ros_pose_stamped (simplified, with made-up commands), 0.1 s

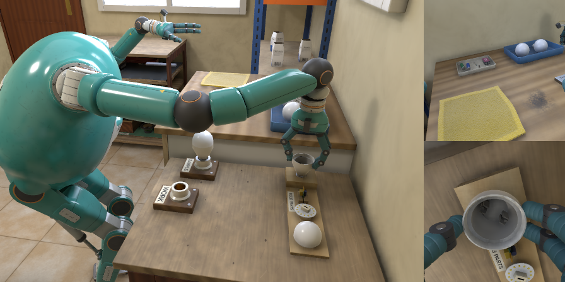R 637 -423 80, 1 1 -100, 80 -60 0, 51, tips 0 -35 146, 12 33 146, -12 33 147. L 442 275 285, 75 -66 -7, -66 -73 -15, 126, tips 0 75 145, 12 -74 147, -12 -74 147. Base. Camera 235 -1091 538, 19 86 -48, 98 -22 0
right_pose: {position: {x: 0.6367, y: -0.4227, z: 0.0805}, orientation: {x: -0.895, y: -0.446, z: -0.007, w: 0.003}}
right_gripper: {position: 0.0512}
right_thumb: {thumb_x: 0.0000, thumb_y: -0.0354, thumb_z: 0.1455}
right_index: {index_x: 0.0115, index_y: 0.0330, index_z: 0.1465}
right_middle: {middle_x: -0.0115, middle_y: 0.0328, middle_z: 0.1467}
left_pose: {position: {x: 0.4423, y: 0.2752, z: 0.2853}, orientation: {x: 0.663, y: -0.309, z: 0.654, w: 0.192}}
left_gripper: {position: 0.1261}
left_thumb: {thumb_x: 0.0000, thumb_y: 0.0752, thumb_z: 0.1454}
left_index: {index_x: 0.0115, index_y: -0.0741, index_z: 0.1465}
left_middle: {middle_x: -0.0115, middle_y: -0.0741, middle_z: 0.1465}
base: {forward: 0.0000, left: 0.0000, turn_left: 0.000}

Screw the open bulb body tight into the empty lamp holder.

right_pose: {position: {x: 0.6366, y: -0.4228, z: 0.0806}, orientation: {x: -0.895, y: -0.446, z: -0.007, w: 0.003}}
right_gripper: {position: 0.0351}
right_thumb: {thumb_x: 0.0000, thumb_y: -0.0134, thumb_z: 0.1395}
right_index: {index_x: 0.0115, index_y: 0.0164, index_z: 0.1426}
right_middle: {middle_x: -0.0115, middle_y: 0.0168, middle_z: 0.1428}
base: {forward: 0.0000, left: 0.0001, turn_left: 0.000}
